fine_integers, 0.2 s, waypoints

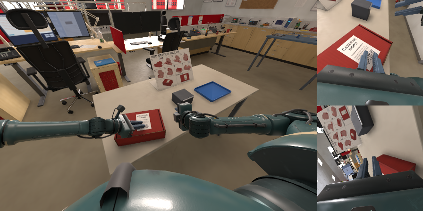R 444 -218 158, 84 -7 -53, -53 4 -85, 13. L 458 -27 98, 25 -80 -54, -95 -30 1, 16. Base. Head -16 43. Camera 108 -23 549, 70 -20 -68, -27 -96 0
44443,-21802,15805,-15613,16822,-9343,1339,45789,-2723,9757,18946,-13830,10272,1581,0,0,0,-2777,7503

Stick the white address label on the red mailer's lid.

44463,-21758,15743,-15602,16844,-9352,1339,45572,-2762,8556,18910,-13833,10264,1581,5,-7,-1,-2758,7500
